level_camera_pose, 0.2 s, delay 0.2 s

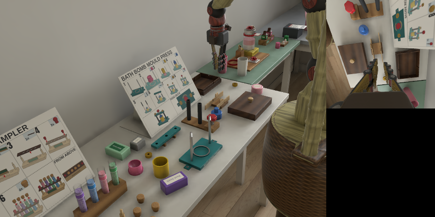R 221 627 1439, 4 100 3, -72 1 69, 19. Base. Camera 820, -4 51 86, 100 8 0
R555657610504600503428501569019 B500500500

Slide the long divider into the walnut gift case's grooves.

R553672610500600500421500562019
